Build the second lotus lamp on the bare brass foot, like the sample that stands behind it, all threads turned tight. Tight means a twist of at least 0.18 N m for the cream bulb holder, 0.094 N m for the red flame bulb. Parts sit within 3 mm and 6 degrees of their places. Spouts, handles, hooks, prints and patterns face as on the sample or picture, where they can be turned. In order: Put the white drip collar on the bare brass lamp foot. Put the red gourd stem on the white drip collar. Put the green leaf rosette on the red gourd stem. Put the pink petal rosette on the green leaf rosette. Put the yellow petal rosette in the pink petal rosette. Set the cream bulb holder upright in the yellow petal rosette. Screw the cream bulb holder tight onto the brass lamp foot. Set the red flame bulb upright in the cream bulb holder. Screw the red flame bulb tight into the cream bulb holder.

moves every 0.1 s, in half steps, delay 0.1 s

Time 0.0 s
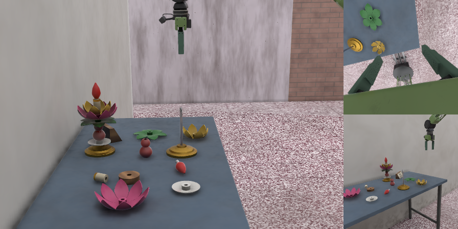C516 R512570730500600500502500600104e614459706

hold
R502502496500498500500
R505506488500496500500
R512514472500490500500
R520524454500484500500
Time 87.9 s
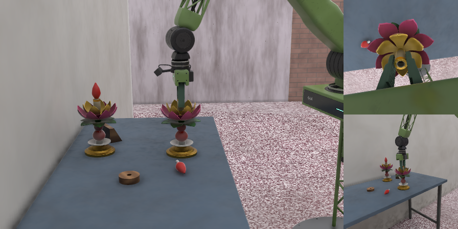C516 R508610635500600500501500600025e564446649

R500506500500580500500
R500506500500578500500
R500506500500578500500
R500506500500580500500
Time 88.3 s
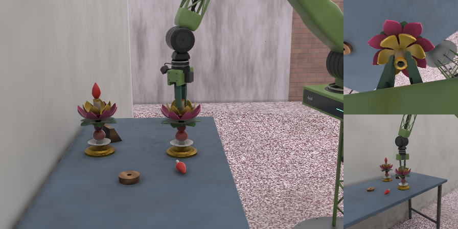C516 R508610635500600500556500583025e564446649

R500506500500580500500
R500506500500580500500
R500506500500578500500
R500506500500578500500
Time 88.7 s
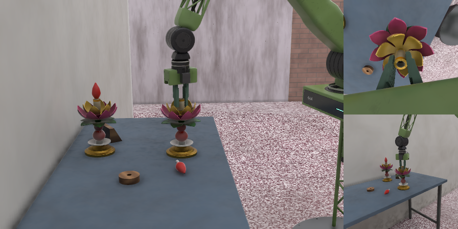C516 R508610635500600500593500537025e564446649

R500506500500580500500
R500506500500580500500
R500506500500580500500
R500506500500580500500
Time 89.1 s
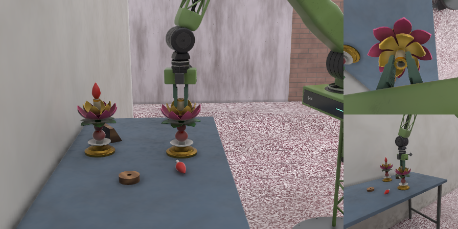C516 R508610635500600500598500479025e564446649

R500506500500578500500
R500506500500578500500
R500506500500576500500
R500502500500560500500
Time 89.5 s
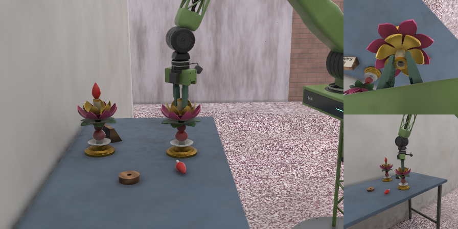C516 R508610635500600500570500429025e564446648

R500500500500542500510
R500500500500524500509
R500500500500510500500
hold
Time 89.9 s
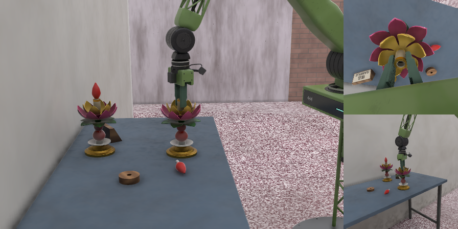C516 R508610635500600500543500409025e564446648

hold
hold
hold
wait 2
R500500500500468500500
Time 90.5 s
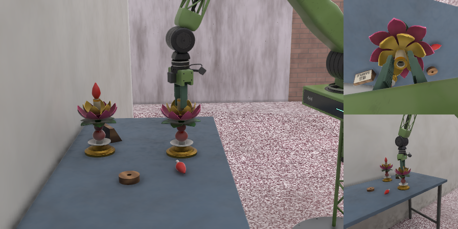C516 R508610635500600500541500409034e564446648

R500500500500436500500
R500500500500424500500
R500500500500422500500
R500500500500422500500
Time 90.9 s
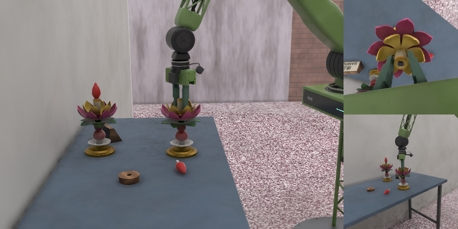C516 R508610635500600500572500431034e564446648

R500500500500422500500
R500500500500422500500
R500500500500424500500
R500500500500424500500
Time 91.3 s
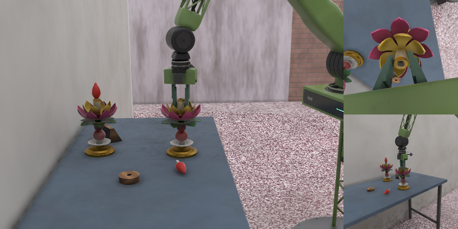C516 R508610635500600500599500483034e564446648

R500500500500422500500
R500500500500422500500
R500500500500422500500
R500500500500422500500
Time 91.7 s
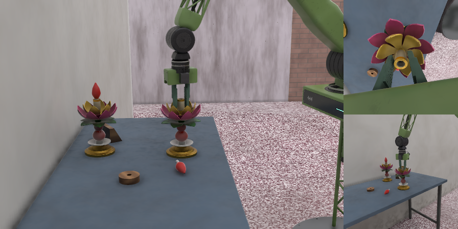C516 R508610635500600500592500540034e564446649

R500500500500424500500
R500500500502424499500
R500500500502422499500
R500500500500422500500
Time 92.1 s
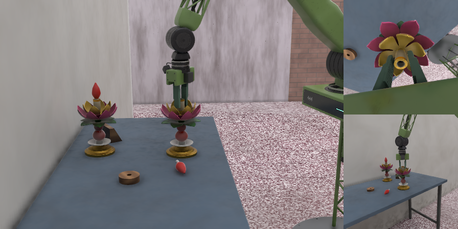C516 R508610635500600500554500584034e564446648

R500500500500422500500
R500500500500422500500
R500502500500424500500
R500500500500424500500
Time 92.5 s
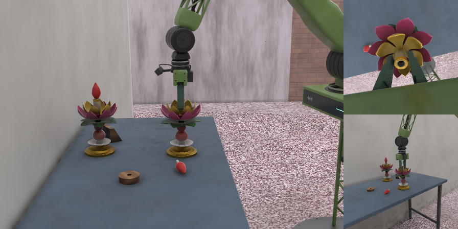C516 R508610635500600500498500600034e564446648

R500500500500422500500
R500500500500422500500
R500500500500422500500
R500500500500424500500
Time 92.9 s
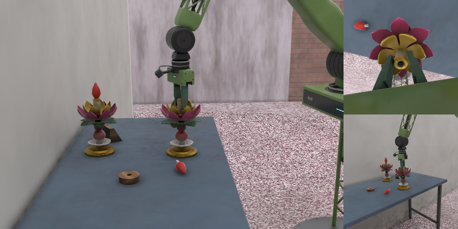C516 R508610635500600500443500582034e564446648

R500500500500424500500
R500500500500422500500
R500500500500422500500
R500500500500422500500
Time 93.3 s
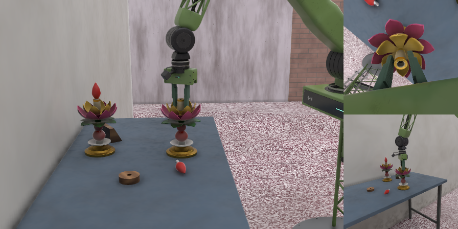C516 R508610635500600500407500537034e564446648

R500500500500422500500
R500500500500424500500
R500500500500424500500
R500500500500422500500
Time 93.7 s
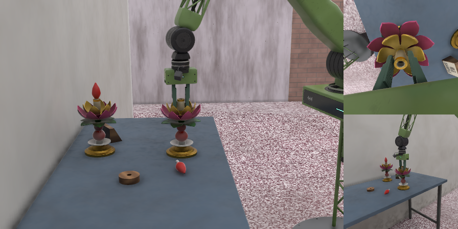C516 R508610635500600500402500480034e564446649

R500500500500422500500
R500500500500422500500
R500500500500422500500
R500500500500424500500
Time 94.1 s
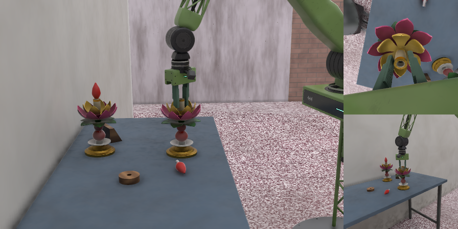C516 R508610635500600500430500429034e564446649

R500500500500424500500
R500500500500422500500
R500500500500426500488
R500500500500452500500
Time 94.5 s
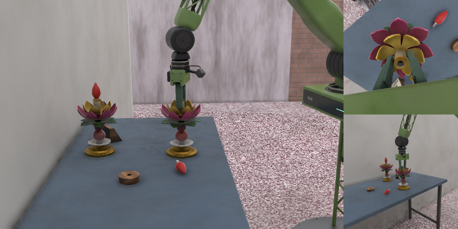C516 R508610635500600500481500402034e564446649

R500500500500480500500
R500500500500494500500
hold
R500500500500500500496
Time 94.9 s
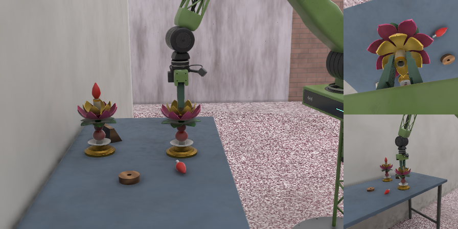C516 R508610635500600500504500400025e564446648

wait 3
R500504500500516500500
R500506500500534500500
R500508500500554500500
R500508500500570500500
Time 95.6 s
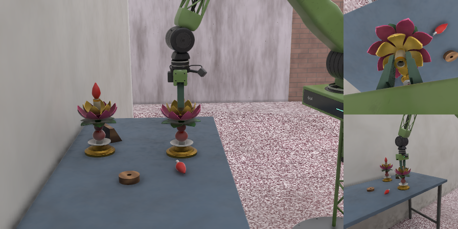C516 R508610635500600500492500400025e564446648

R500508500500578500500
R500508500500580500500
R500508500500580500500
R500508500500580500500
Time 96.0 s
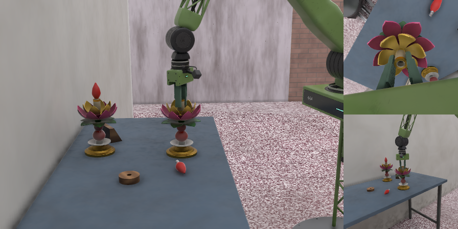C516 R508610635500600500441500419025e564446649

R500508500500580500500
R500508500500578500500
R500508500500578500500
R500508500500580500500
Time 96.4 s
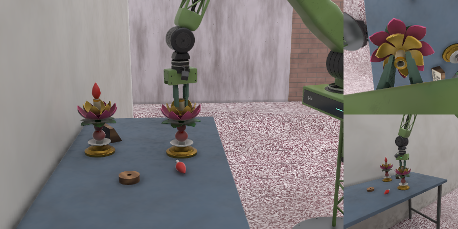C516 R508610635500600500406500466025e564446649

R500508500500580500500
R500508500500580500500
R500508500500580500500
R500508500502580499500
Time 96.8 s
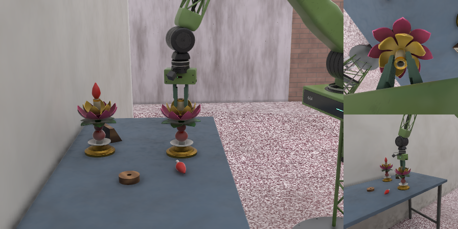C516 R508610635500600500403500524025e564446649

R500508500502580499500
R500508500500580500500
R500508500500578500500
R500508500502578499500
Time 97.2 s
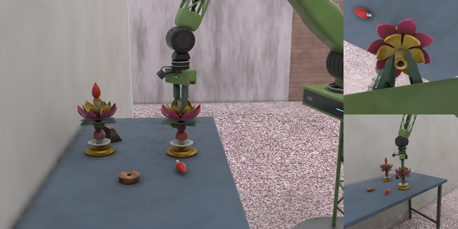C516 R508610635500600500433500575025e564446648

R500508500500580500500
R500508500500580500500
R500508500500580500500
R500508500500580500500
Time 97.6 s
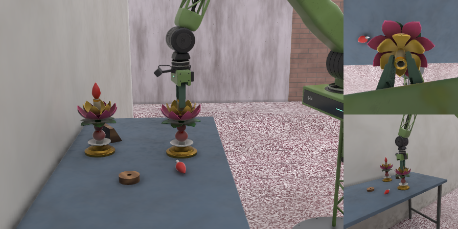C516 R508610635500600500486500599025e564446648

R500508500500580500500
R500508500499580498500
R500508500499580498500
R500508500500578500500
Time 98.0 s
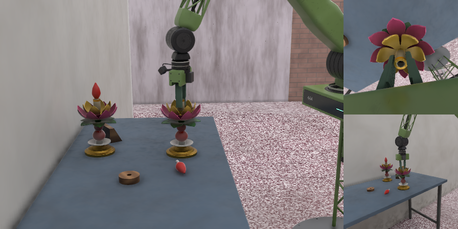C516 R508610635500600500544500590025e564446648

R500508500500578500500
R500508500499580498500
R500508500500580500500
R500508500500580500500
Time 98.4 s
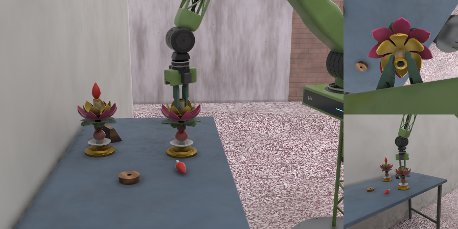C516 R508610635500600500586500550025e564446648

R500508500500580500500
R500508500500580500500
R500508500500580500500
R500508500500580500500
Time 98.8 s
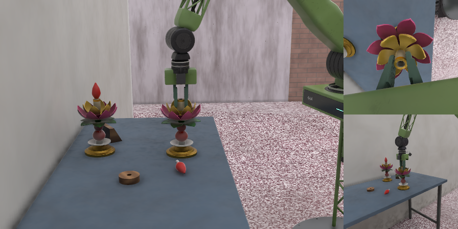C516 R508610635500600500600500493025e564446648

R500508500500578500500
R500508500500578500500
R500508500500580500500
R500506500500578500500
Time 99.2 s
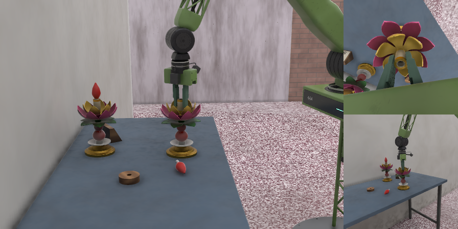C516 R508610635500600500579500439025e564447648

R500504500500560500500
R500502500500540500510
R500500500500524500509
R500500500500512500500
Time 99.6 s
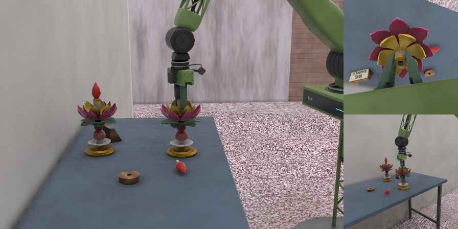C516 R508610635500600500545500411025e564447648

hold
hold
hold
hold
R500500500500468500500
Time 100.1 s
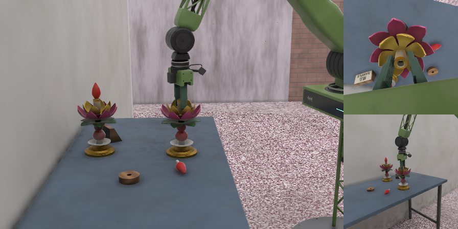C516 R508610635500600500541500409034e564446648

R500500500500434500500
R500500500500422500500
R500500500498422501500
R500500500498424501500
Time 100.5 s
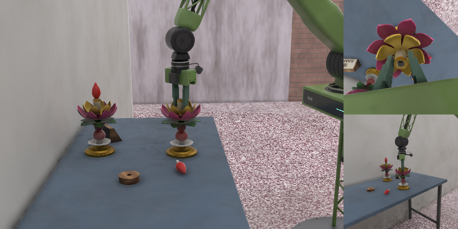C516 R508610635500600500577500436034e564446648

R500500500500424500500
R500502500500422500500
R500502500500422500500
R501500502500422500500
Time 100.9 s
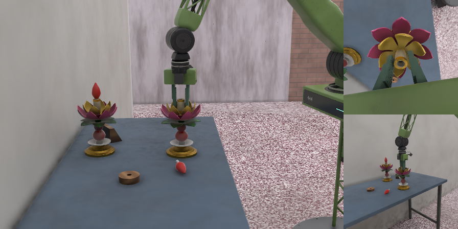C516 R508610635500600499599500489034e564446649

R500500500500422500500
R500500500500422500500
R500500500500422500500
R500500500500424500500
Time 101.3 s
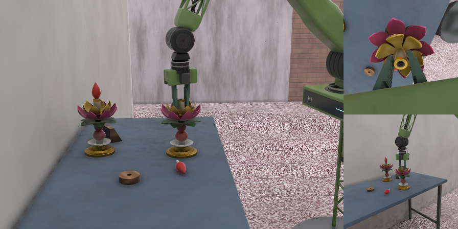C516 R508610635500600500588500547034e564446649

R500500500500424500500
R500500500500422500500
R500500500500422500500
R500500500500422500500
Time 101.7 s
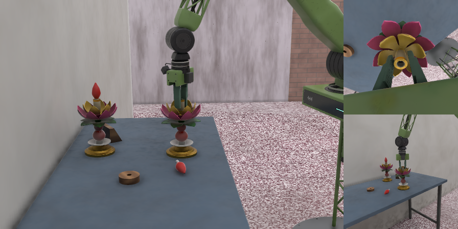C516 R508610635500600500548500588034e564446648

R500500500500422500500
R500500500500424500500
R500500500500424500500
R500500500500422500500
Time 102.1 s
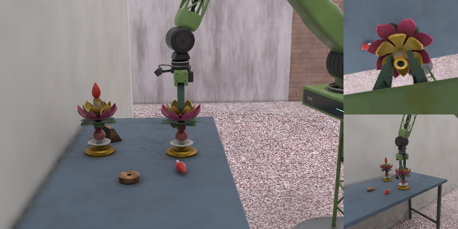C516 R508610635500600500492500600034e564446648

R500500500500422500500
R500500500500422500500
R500502500500422500500
R500500500500424500500
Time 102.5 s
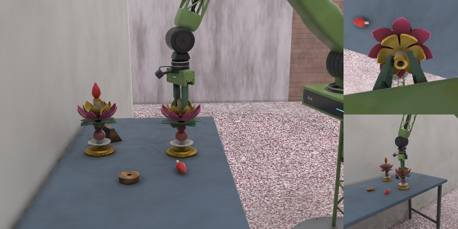C516 R508610635500600500437500578034e564446648

R500500500500424500500
R500500500500422500500
R500500500500422500500
R500500500500422500500
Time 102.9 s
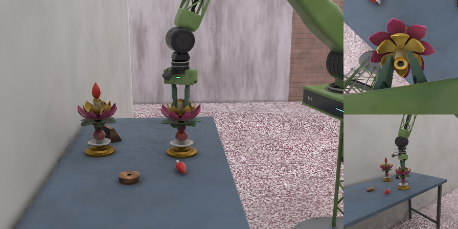C516 R508610635500600500405500530034e564446648

R500500500500422500500
R500500500500422500500
R500500500500424500500
R500500500500424500500
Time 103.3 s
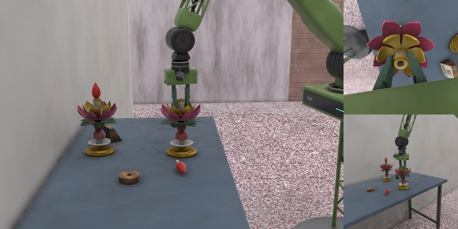C516 R508610635500600500404500472034e564446648

R500500500500422500500
R500500500500422500500
R500500500500422500500
R500500500500422500500
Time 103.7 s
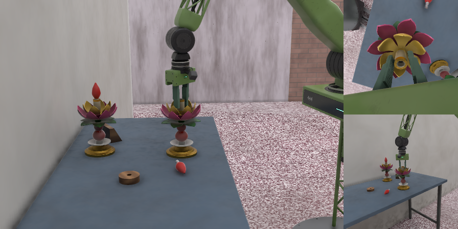C516 R508610635500600500435500424034e564446648

R500500500500422500500
R500500500500424500500
R500500500500428500484
R500500500500452500500
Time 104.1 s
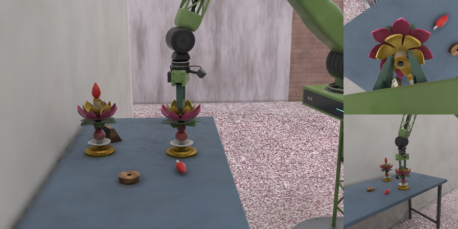C516 R508610635500600500488500401034e564446648

R500500500500478500500
hold
hold
R500504500500516500500
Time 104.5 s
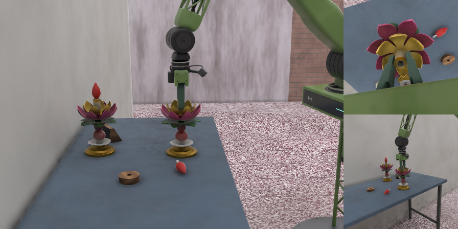C516 R508610635500600500504500400025e564446648

R500508500500532500490
R500512500500538500500
R500514500500540500500
R500516500500554500500
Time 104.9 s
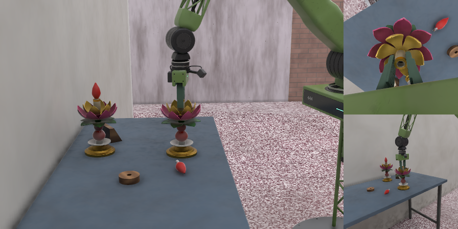C516 R508610635500600500482500402025e564447648

R500516500500570500500
R500518500500576500500
R500520500500578500500
R500522500500580500500
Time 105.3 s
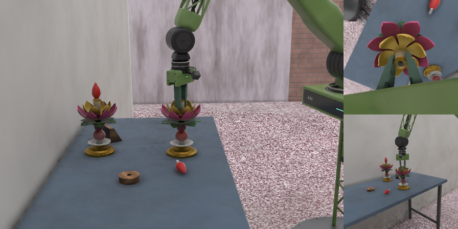C516 R508610635500600500437500423025e564447648

R500524500500580500500
R500524500500578500500
R500526500500578500500
R500528500500580500500
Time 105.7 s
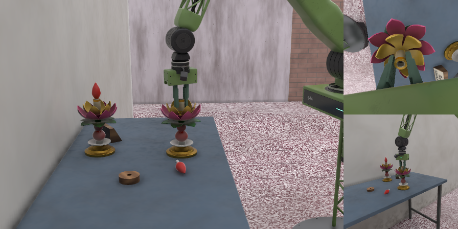C516 R508610635500600500405500470025e563447648

R500530500500580500500
R500530500500582500500
R500530500500582500500
R500530500500580500500
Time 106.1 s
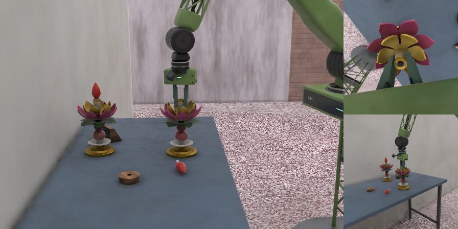C516 R508610635500600500404500527025e563447648

R500532500500580500500
R500532500500582500500
R500532500500582500500
R500532500500582500500
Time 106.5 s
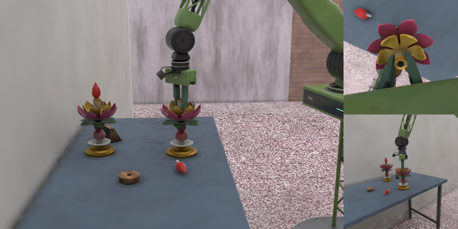C516 R508610635500600500434500576025e563447648

R500534500500582500500
R500534500500580500500
R500534500500580500500
R500534500500582500500
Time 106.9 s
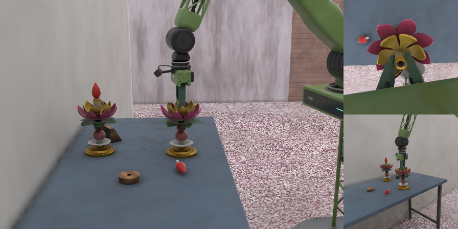C516 R508610635500600500487500599025e563447648

R500534500499576498500
R502534499499548498500
R502534499499520498500
hold
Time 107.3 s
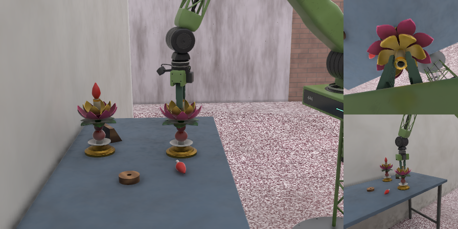C516 R508610635499600500528500596025e564447648

hold
R502518499
R502504499499504498513
R502500499
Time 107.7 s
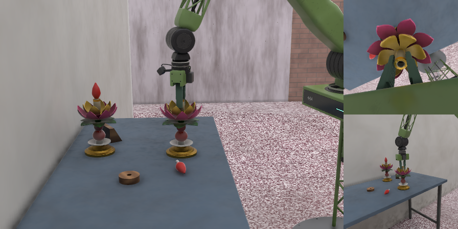C516 R508610635499600500529500596025e564447648

hold
hold
R500498500
R500494500
